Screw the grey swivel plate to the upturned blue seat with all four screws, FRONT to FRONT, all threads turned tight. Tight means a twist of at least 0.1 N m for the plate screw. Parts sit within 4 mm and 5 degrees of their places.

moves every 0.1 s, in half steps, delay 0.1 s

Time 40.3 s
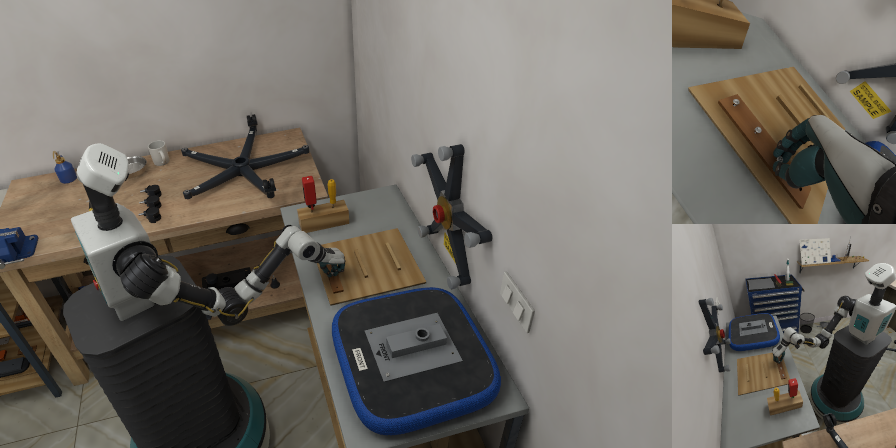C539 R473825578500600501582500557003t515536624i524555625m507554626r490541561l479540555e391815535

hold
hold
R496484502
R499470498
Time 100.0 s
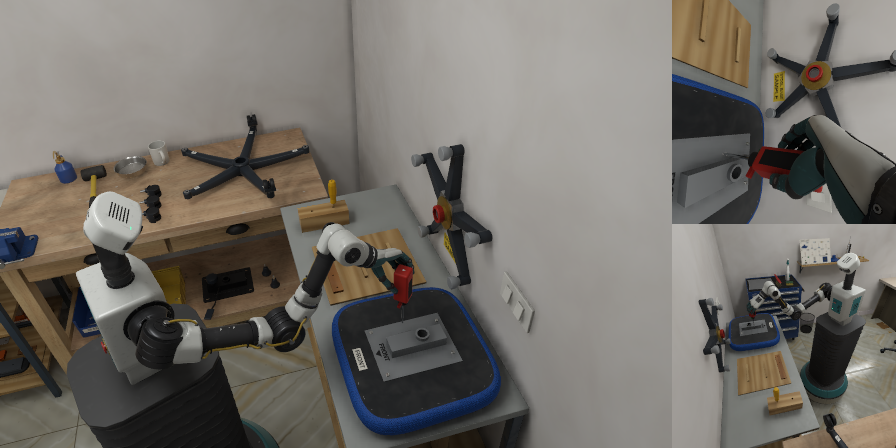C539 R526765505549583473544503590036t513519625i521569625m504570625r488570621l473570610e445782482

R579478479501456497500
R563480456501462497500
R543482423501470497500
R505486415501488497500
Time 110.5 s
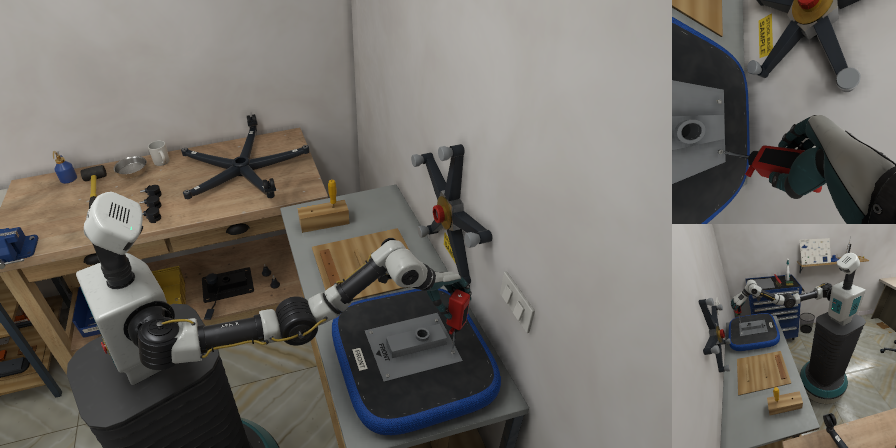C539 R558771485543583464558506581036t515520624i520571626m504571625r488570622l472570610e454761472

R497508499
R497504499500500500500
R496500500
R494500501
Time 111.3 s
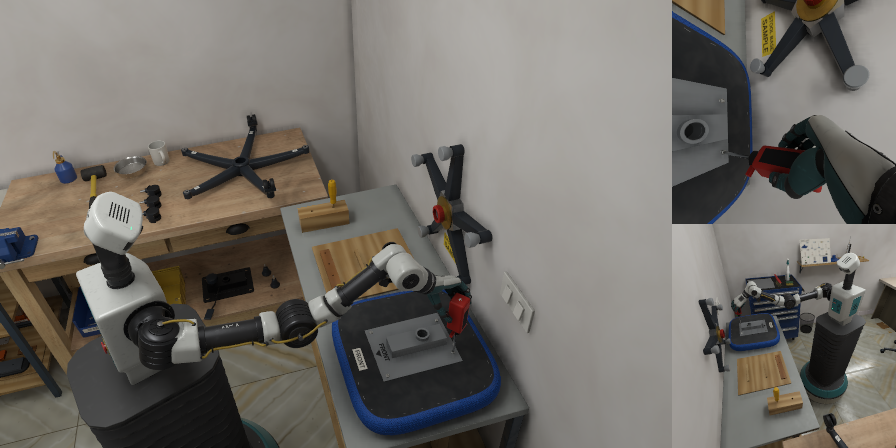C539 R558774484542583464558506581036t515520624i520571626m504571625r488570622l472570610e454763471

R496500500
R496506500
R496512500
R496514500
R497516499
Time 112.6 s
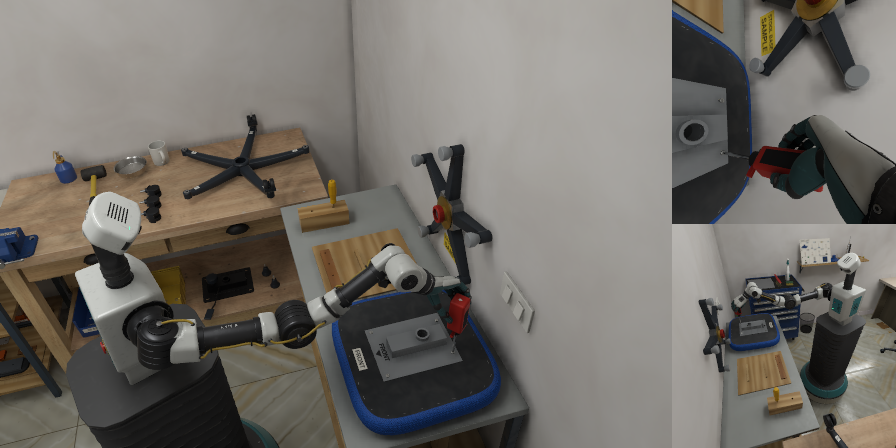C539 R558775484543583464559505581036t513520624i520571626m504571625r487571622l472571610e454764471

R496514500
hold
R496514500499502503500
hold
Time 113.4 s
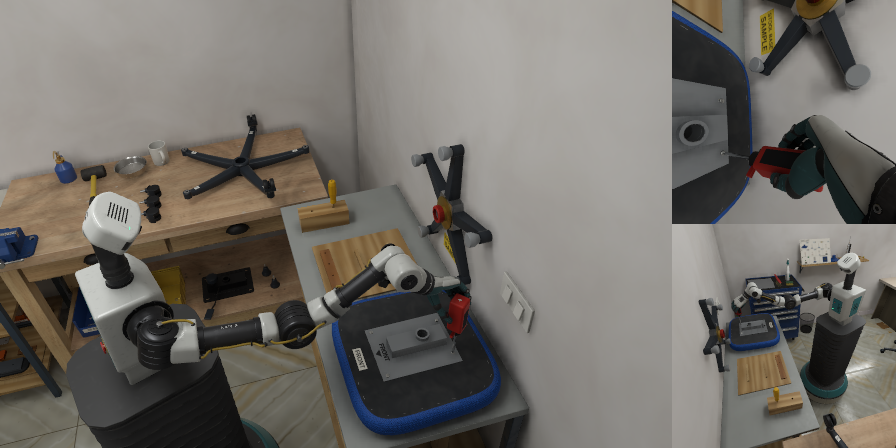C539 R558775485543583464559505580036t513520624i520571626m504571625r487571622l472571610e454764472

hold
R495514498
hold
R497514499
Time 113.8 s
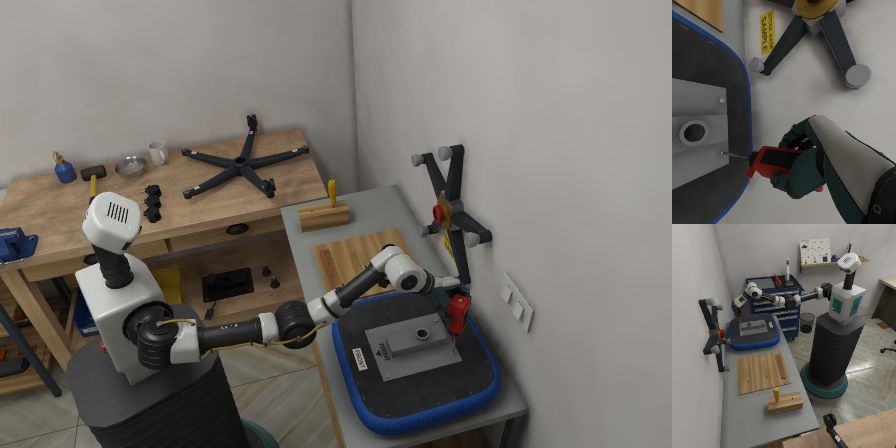C539 R558775484543583464559504580036t513520624i520571626m504571625r487571622l472571610e454765471

R498514501497502504500
R496514502
hold
R496514500
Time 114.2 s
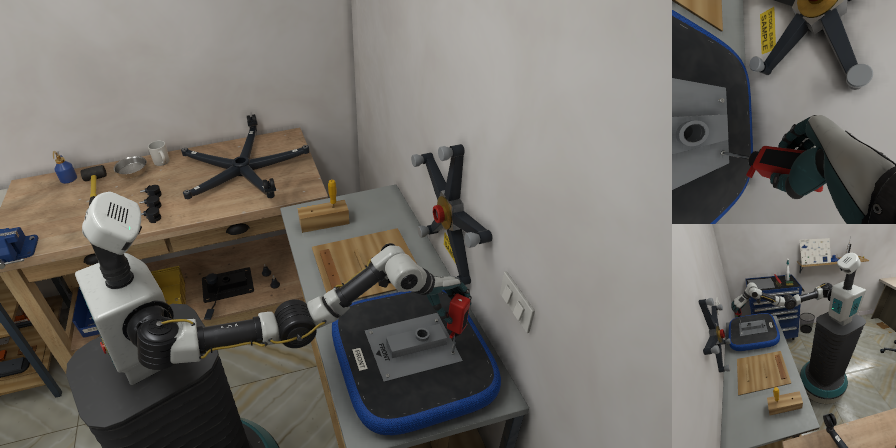C539 R558775485543582463560505580036t513520624i520571626m504571625r487571622l472571610e454764472

hold
R497514499
hold
R496514500
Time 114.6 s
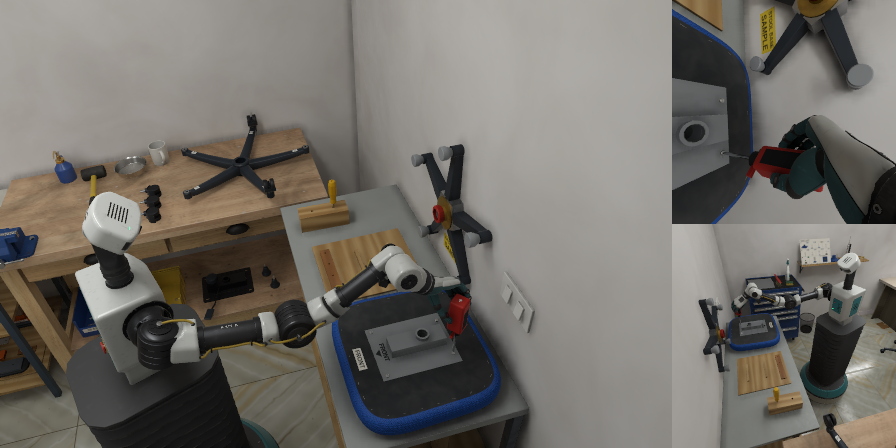C539 R558775485543582463560505580036t513520624i520571626m504571625r487571622l472571610e454764472

R496516500
R499514498500502504500
R498514496l501498499
R495514498499502503500t505538487i500484496l501496499
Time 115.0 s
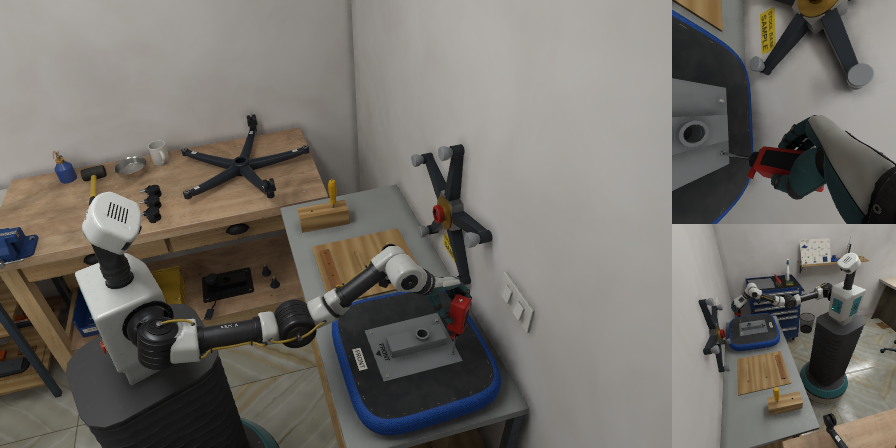C539 R558776485542583463560505580036t511519624i520569625m504570625r488571621l472571610e454764472

Rt506539487l501495499
R498494501500500500500t507539487i500486496m500492498l501494499
R498494501t509540487i500488497r500493499
Rm500494499l500494500
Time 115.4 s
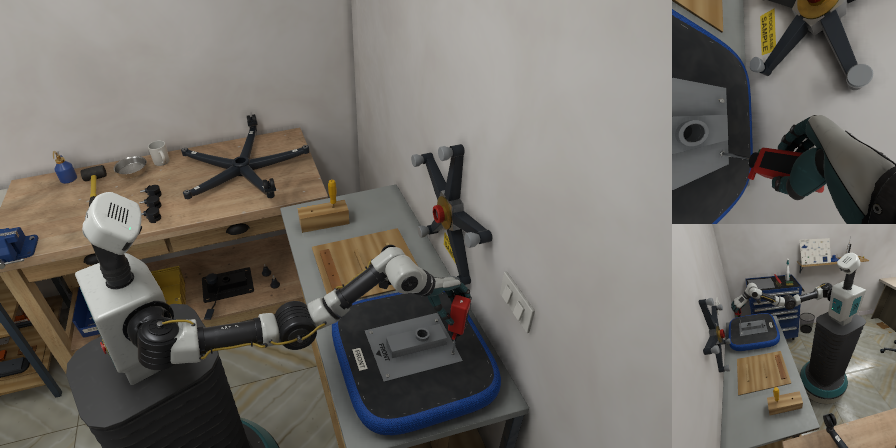C539 R559776485544583464559504581036t509516625i521566624m505569624r488570621l473570609e454765471

hold
hold
R493492499500492500500
R493490499500480500500
R493488499500476500500
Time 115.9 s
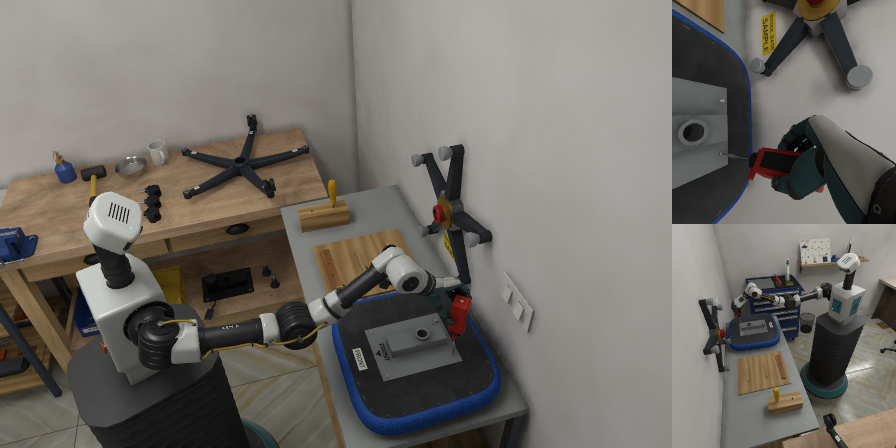C539 R559776485545583466556504583036t510517625i521567625m505569625r488570621l473570609e454765471

R493488499500476500500
R490486498501474497500
R490484498501476497500
R491484500501486497500l500503500
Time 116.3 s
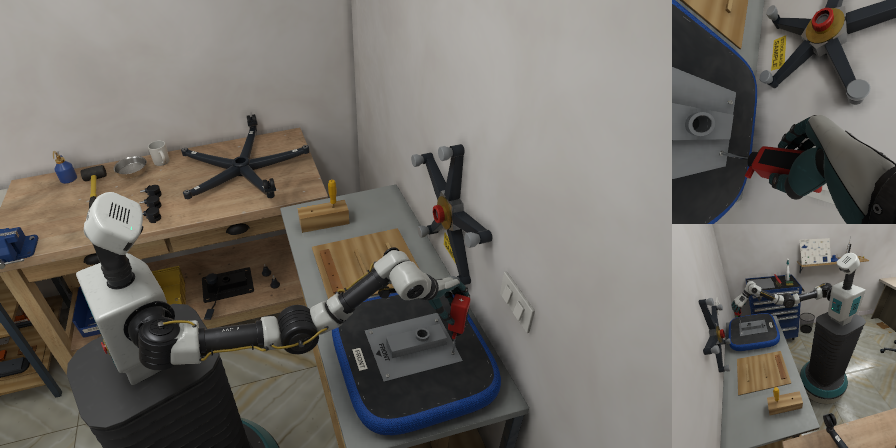C539 R558775484550583474539505592036t515519624i521570626m504570625r487570622l473568609e455764467

R495488498t500537487l500506500
Ri500483495l500507500
Rm500491497l500502500
R496494500500500500500l500498500
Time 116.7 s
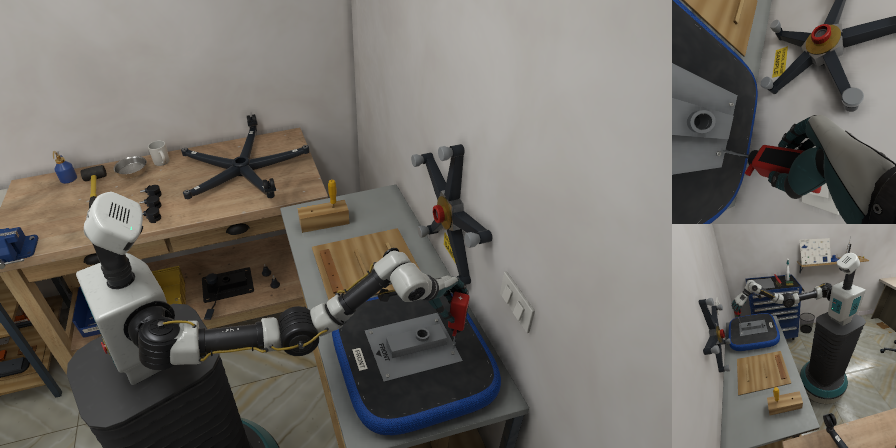C539 R558773484552583478533504594036t516520624i520572626m504571626r487570622l473573609e456763466

Rl499496500
hold
R495482503
R495462507
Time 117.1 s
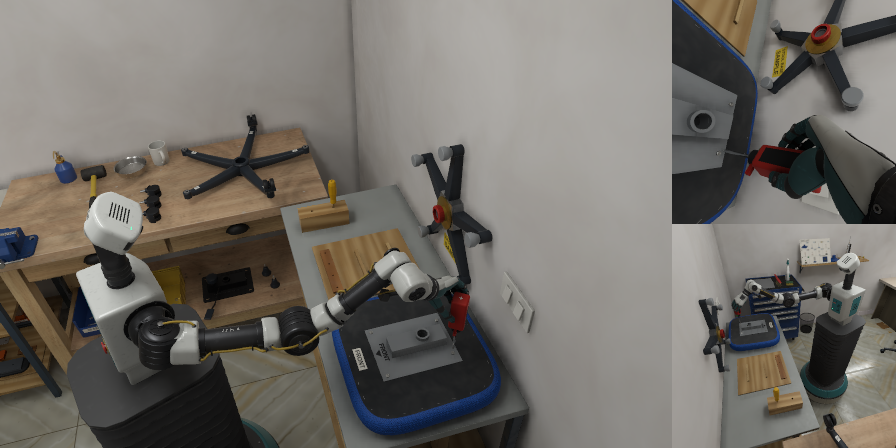C539 R558773484552583478533504594036t516520624i521572625m504571626r487570622l472570609e456763466

R488436526499502498500
R480420554497506499500
R471426583497508499500
R466452603497510499500
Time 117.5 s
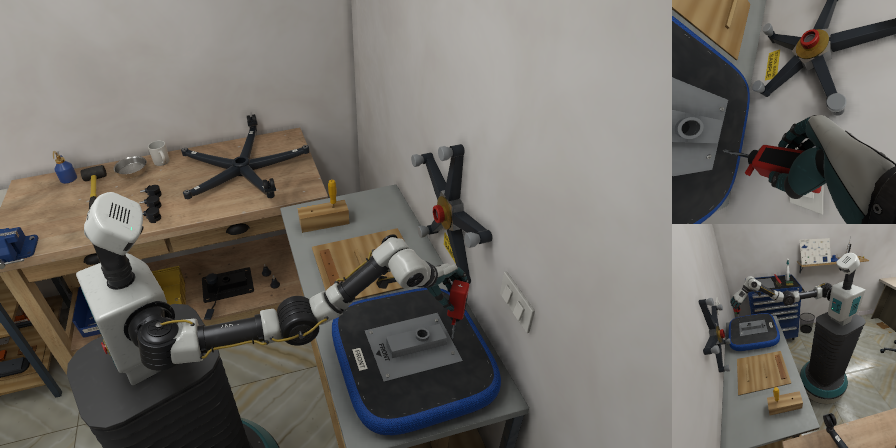C539 R557763489551582476535505593036t516520624i521572625m504571625r487570622l472570609e455755471

R464498604496510497500
R470542588496508497500
R479564557499506498500
R488558526
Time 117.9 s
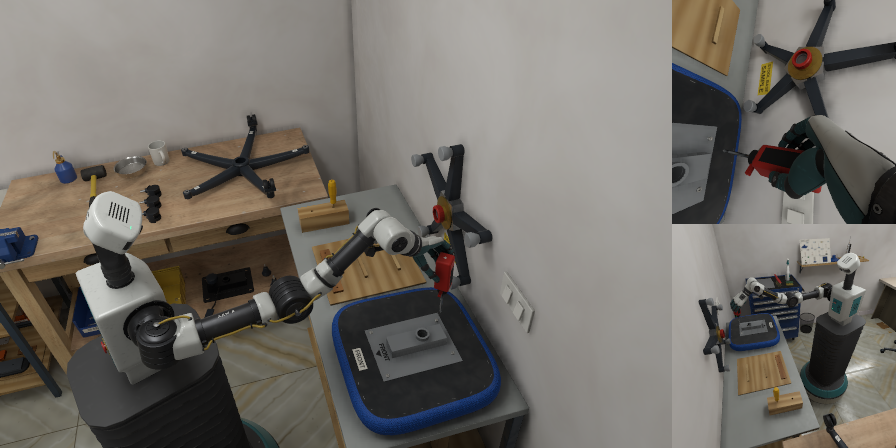C539 R551761510550581471541507591036t516520624i521572625m504571626r487570622l472570609e451755484

R494534505
hold
R494496501
hold
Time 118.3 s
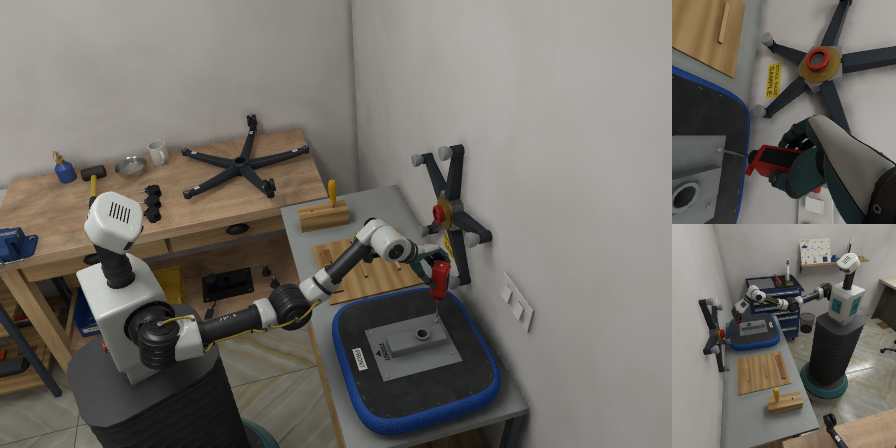C539 R550771513550581471543506590036t516520624i521572625m504571626r487570622l472570609e449762485

hold
R497502499
R496506497
R496508497
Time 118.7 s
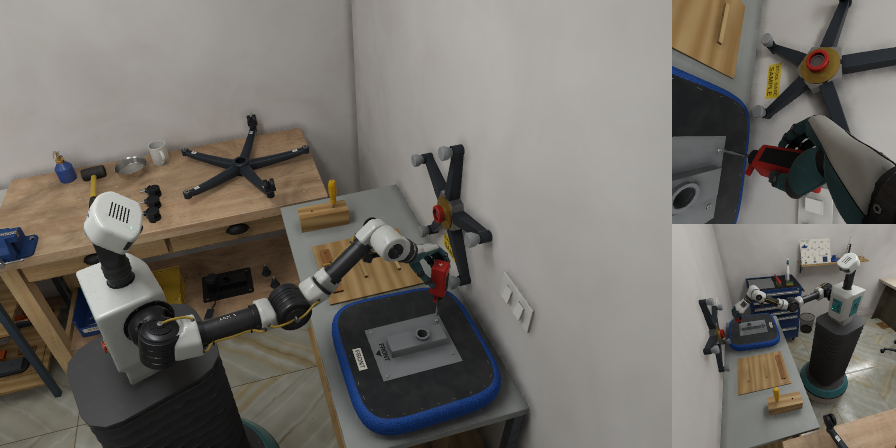C539 R550771513550581471543506590036t516520624i521572625m504571626r487570622l472570609e449763485

R496504500
R496504500
hold
R496498500
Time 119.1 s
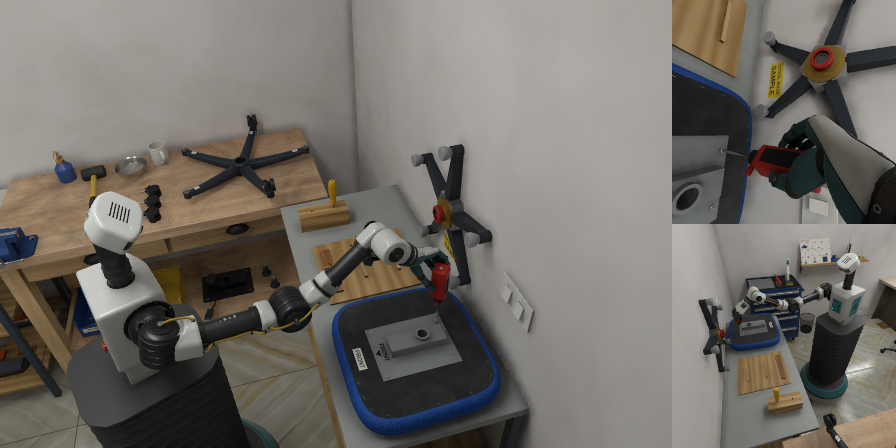C539 R550774513550581471543506590036t516520624i521572625m504571626r487570622l472570609e449764485

hold
R496496500
hold
hold
R496500500
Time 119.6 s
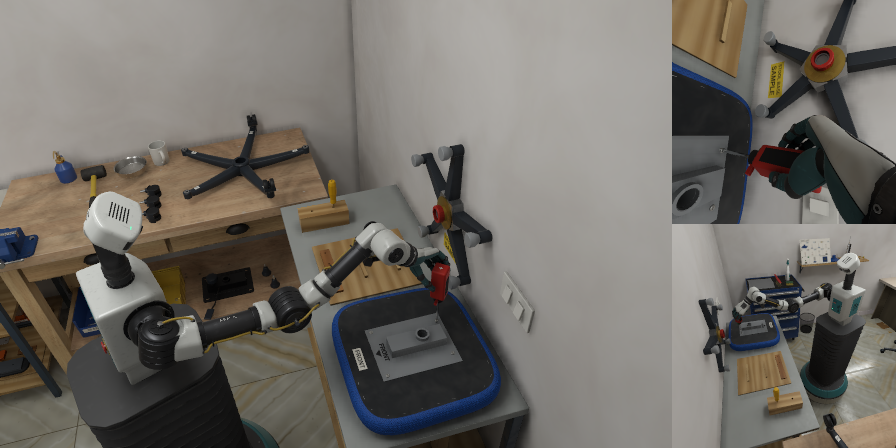C539 R550774513550581471543506590036t516520624i521572625m504571625r487570622l472570609e449765485

R496508500
R496512500
R496514502498502501500
R498516501
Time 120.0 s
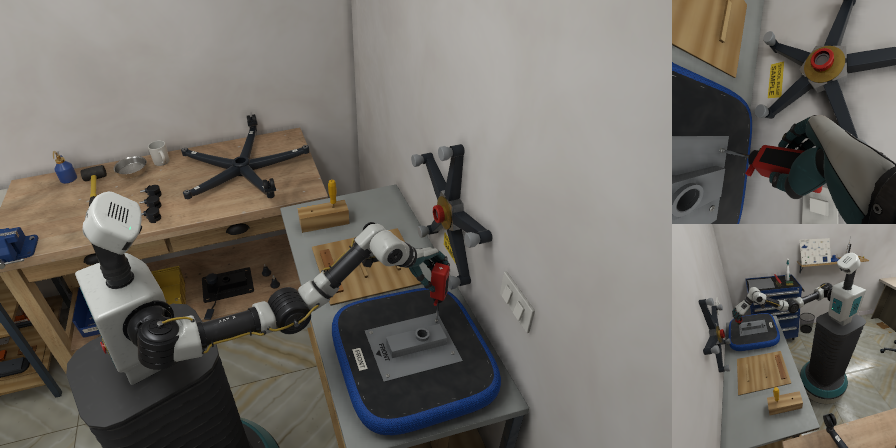C539 R550774513551581471543505590036t514520624i520571625m504571625r487570622l472570609e449766485

hold
hold
R497516499
hold
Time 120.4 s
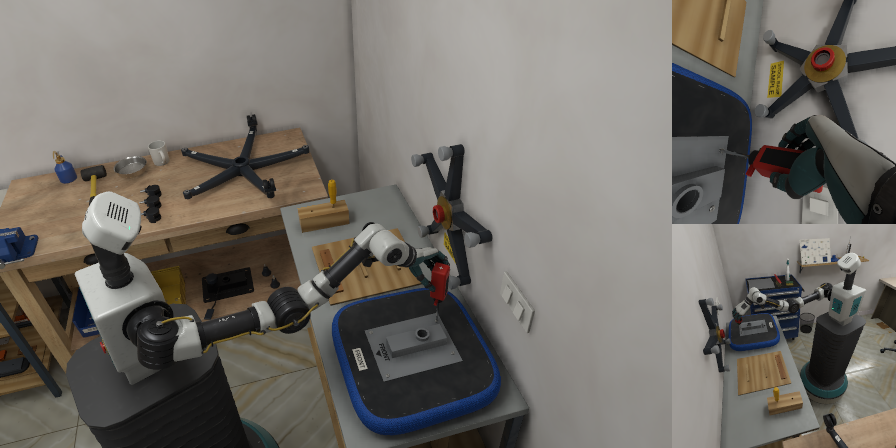C539 R550774513551581471543505590036t514520624i520571625m504571625r487571622l472570609e448765485

hold
hold
hold
hold
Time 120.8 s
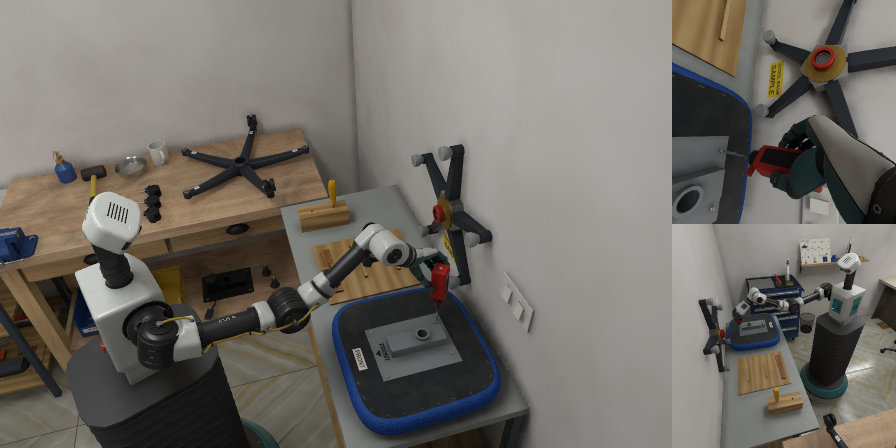C539 R550774513551581471543505590036t514520624i520571625m504571625r487571622l472570609e448766485

hold
R497516499
hold
R497514499499502503500
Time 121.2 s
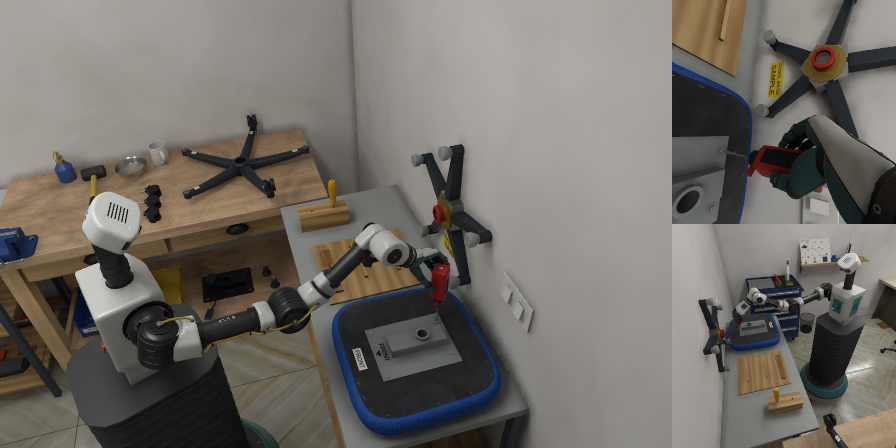C539 R550775513551581471543505590036t514520624i520571625m504571625r487571622l472570609e448766485

hold
R496516500
hold
hold
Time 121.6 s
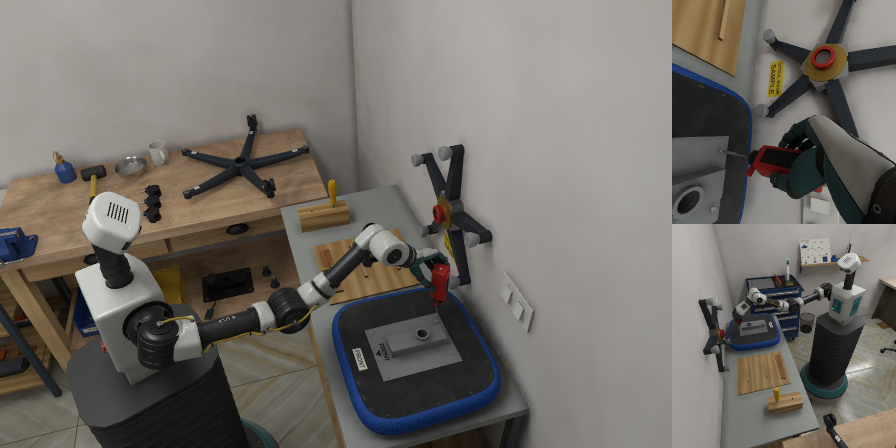C539 R550775513551581470544505590036t514520624i520571625m504571625r487571622l472570609e448766485

hold
hold
R497516499
R498516501497502504500
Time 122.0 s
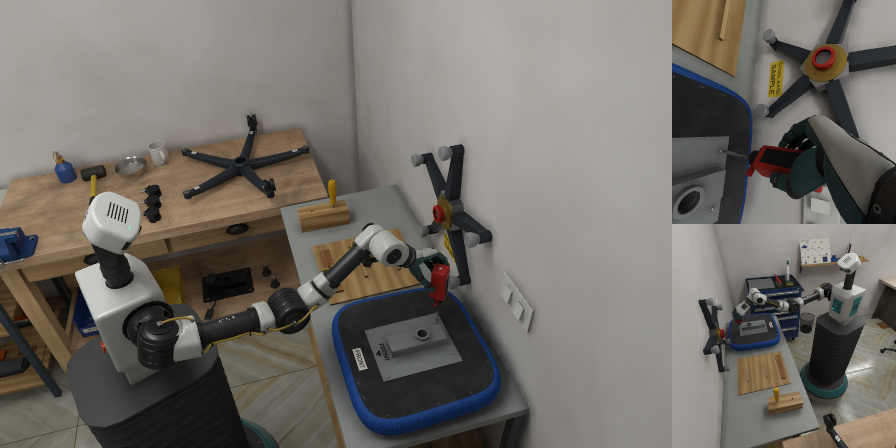C539 R550775513551581470544505590036t514520624i520571625m504571625r487571622l472570609e448766485

hold
hold
hold
hold
